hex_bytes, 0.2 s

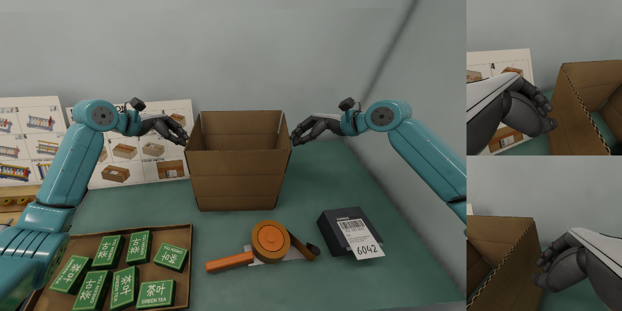R 189 361 443, -71 70 -7, 4 14 99, 13, tips 15 32 124, 21 60 125, 4 60 125. L -151 361 442, 71 70 -7, 5 -15 -99, 13, tips 15 -32 124, 21 -59 125, 4 -60 126. Base. Head 0 44. Camera 591, 0 69 72, 100 0 0

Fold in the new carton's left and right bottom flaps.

8697FC7A17467256AAE1D80281380180080080080080080086B80479D8C5727946E14800800800800800800800800800800800800800800
